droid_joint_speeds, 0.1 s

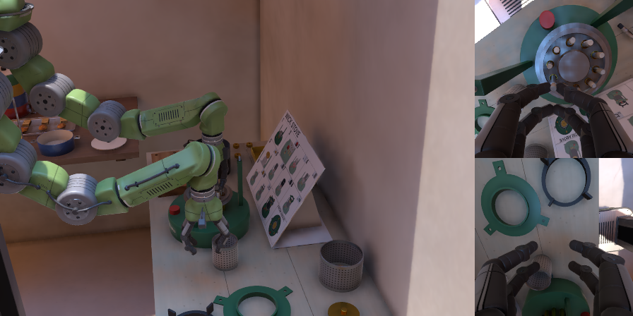R joints 3 9 31 72 120 147 -55, 541 -223 158, 0 0 -100, -99 13 0, 46, tips 18 -31 147, 18 31 147, -18 31 146, -18 -31 146. L joints -18 29 23 54 130 134 27, 598 34 174, 0 0 -100, 51 86 0, 5, tips 18 9 146, 18 -11 146, -18 -6 144, -18 5 144. Torso joints 813. Base. Camera 458 -1354 1034, 13 87 -48, 99 -16 -2

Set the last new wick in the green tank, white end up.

[0.00, 0.00, 0.00, 0.00, 0.00, 0.00, 0.00, 0.63, 0.000, 0.000, 0.000, 0.000, 0.000, 0.000, 0.000, 0.000, 0.000, 0.000, 0.000, 0.000, 0.00, 0.03, -0.24, -0.02, 0.25, -0.38, 0.25, 1.00, 0.000, 0.000, 0.000, 0.000, 0.000, 0.000, 0.000, 0.000, 0.000, 0.000, 0.000, 0.000, 0.000, 0.000, 0.000, 0.00]
